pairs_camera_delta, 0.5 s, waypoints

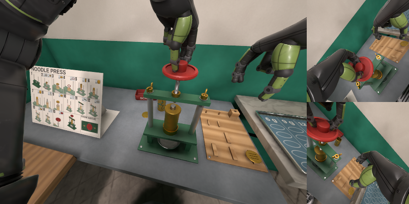R 233 -40 255, -1 79 61, -4 -61 79, 67, tips 16 6 125, 23 87 126, 7 88 126, -10 40 66, -22 39 59. L 63 -94 263, 0 79 62, -58 50 -64, 22, tips 16 -29 124, 23 -68 124, 7 -64 125, -10 -43 56, -22 -42 51. Base. Head 10 38. Camera 1207, 0 -79 -62

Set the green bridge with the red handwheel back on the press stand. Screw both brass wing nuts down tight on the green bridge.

R: position x=+0 y=+0 z=+0 grip=+1 thumb thumb_x=+0 thumb_y=+0 thumb_z=+0 middle middle_x=+0 middle_y=+0 middle_z=+0 ring ring_x=+0 ring_y=+0 ring_z=+0 little little_x=+0 little_y=+0 little_z=+0 | L: position x=-1 y=-3 z=+3 rotation rx=+0.0 ry=+0.1 rz=-0.1 grip=-15 thumb thumb_x=+0 thumb_y=-21 thumb_z=-7 index index_x=-1 index_y=+10 index_z=-3 middle middle_x=-1 middle_y=+11 middle_z=-5 ring ring_x=+0 ring_y=+0 ring_z=+0 little little_x=+0 little_y=+0 little_z=+0 | base forward=+0 left=+0 turn_left=+0.0 | head pan=-0.1 tilt=+0.0
